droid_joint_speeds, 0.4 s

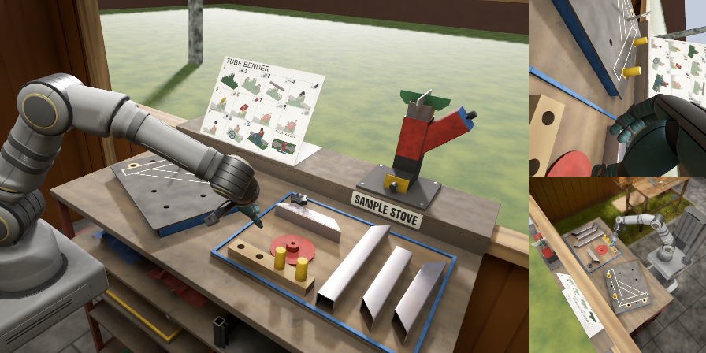R joints 53 26 -6 91 54 65 -146, 419 -333 119, 38 -28 -88, 60 80 0, 36, tips 12 15 104, 18 64 105, 4 64 105. Torso joints 459. Base. Camera -132 -738 604, 72 50 -48, 59 -80 4

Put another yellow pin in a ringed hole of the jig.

[0.16, 0.30, -0.18, -0.40, 0.04, 0.23, -0.07, 0.55, 0.000, 0.000, 0.000, 0.000, 0.000, 0.000, 0.000, 0.000, 0.000, -0.002, 0.000, 0.000, 0.000]
